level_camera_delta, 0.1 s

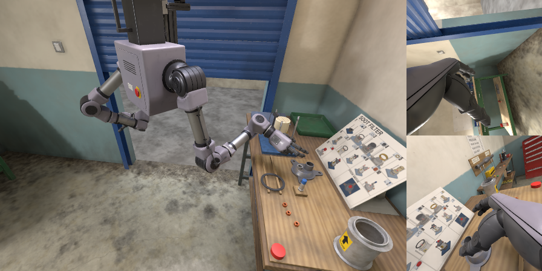R 459 520 711, 89 46 6, 7 0 -100, 88, tips 15 -5 124, 25 98 126, 5 98 126, -11 40 66, -27 38 59. L -579 653 1121, -81 49 -32, 44 16 -88, 96, tips 15 12 123, 26 -105 124, 5 -106 125, -16 -106 122, -40 -102 103. Base. Camera 1543, 1 54 84, 100 -1 0

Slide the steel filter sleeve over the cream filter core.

R501499498500500500501t500500500i500501500m500500500r500500500l500500500 L502501498500500500500 B495470449
